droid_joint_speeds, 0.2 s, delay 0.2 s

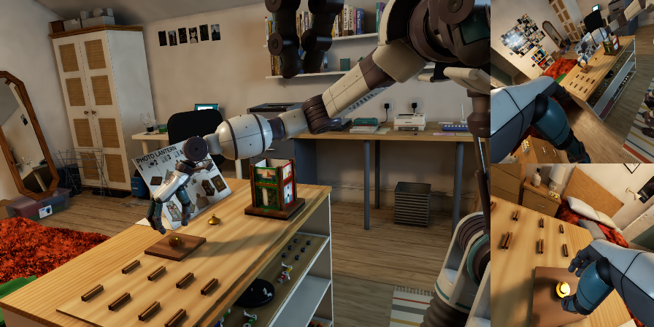R joints 52 49 -54 82 74 -48 -20, 741 -308 92, 0 0 -100, 76 64 0, 56, tips 21 20 153, 34 96 154, 9 96 154. L joints 90 127 -56 135 133 -72 -33, 247 454 572, 0 0 -100, -71 70 0, 119, tips 22 14 152, 30 -130 154, 6 -130 154. Torso joints 558. Base. Camera 294 758 568, 17 -95 -25, -98 -16 -8

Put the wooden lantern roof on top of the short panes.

[-0.07, -0.07, 0.00, -0.14, 0.01, 0.10, -0.11, 0.53, 0.000, 0.000, 0.000, 0.000, 0.000, 0.000, 0.000, 0.000, 0.000, 0.00, 0.00, 0.00, 0.00, 0.00, 0.00, 0.00, 0.00, 0.000, 0.000, 0.000, 0.000, 0.000, 0.000, 0.000, 0.000, 0.000, 0.000, 0.000, 0.000, 0.00]
